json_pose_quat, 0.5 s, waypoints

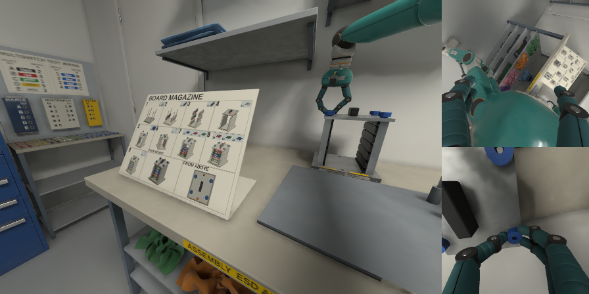R 284 -806 210, 5 -19 -98, 99 9 4, 15, tips 0 -20 145, 12 11 146, -12 13 146. L 94 363 85, 40 -71 -58, 61 -27 75, 126, tips 0 75 145, 12 -74 147, -12 -74 147. Base. Head -46 16. Camera 173 -67 229, 67 -69 -28, -72 -70 0
{"right": {"position": [0.284, -0.806, 0.210], "rotation": [0.085, 0.671, 0.735, -0.053], "gripper": 0.015, "thumb": [0.000, -0.020, 0.145], "index": [0.012, 0.011, 0.146], "middle": [-0.012, 0.013, 0.146]}, "left": {"position": [0.094, 0.363, 0.085], "rotation": [0.457, 0.797, 0.394, 0.023], "gripper": 0.126, "thumb": [0.000, 0.075, 0.145], "index": [0.012, -0.074, 0.147], "middle": [-0.012, -0.074, 0.147]}, "base": [0.000, 0.000, 0.000], "head": [-0.801, 0.280]}

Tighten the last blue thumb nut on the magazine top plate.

{"right": {"position": [0.284, -0.806, 0.212], "rotation": [0.085, 0.674, 0.732, -0.054], "gripper": 0.034, "thumb": [0.000, -0.029, 0.145], "index": [0.012, 0.024, 0.146], "middle": [-0.012, 0.025, 0.147]}, "left": {"position": [0.094, 0.362, 0.085]}, "head": [-0.797, 0.279]}
